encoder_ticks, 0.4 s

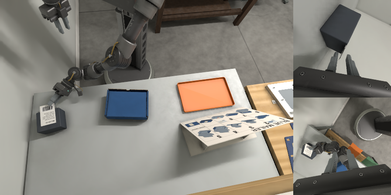R joints 121 7 -101 131 -69 12 126, 379 -61 333, 13 0 -99, -99 3 -13, 28. L joints 49 -4 -110 48 46 -47 -7, 693 -35 80, 98 -11 -17, 19 18 97, 24. Torso joints 823. Base. Camera 694 520 910, -33 -13 -94, -48 88 4
3426,2127,896,3540,1268,2187,3483,28,2609,2000,792,2595,2575,1519,1968,24,823,0,0,2048

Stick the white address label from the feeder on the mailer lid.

3426,2128,896,3540,1268,2187,3482,28,2612,2001,796,2599,2574,1517,1965,0,823,0,0,2048
